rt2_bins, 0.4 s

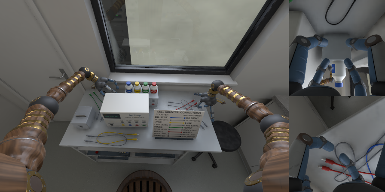R 715 -534 857, 0 0 -100, -22 98 0, 26, tips 0 -23 163, 146 0 157, 0 22 163, -146 0 157. L 814 277 961, -3 -65 -76, 72 51 -46, 69, tips 0 45 179, 44 0 179, 0 -44 179, -44 0 179. Base. Head 0 50. Camera 116 -1 1742, 64 0 -77, 0 -100 0

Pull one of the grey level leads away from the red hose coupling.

0 129 128 108 129 129 128 221 128 128 128 128 128 128 128 128 128 128 128 128 128 110 75 128 128 128 165 128 128 128 128 128 128 128 128 128 128 128 128 128 128 128 128 128
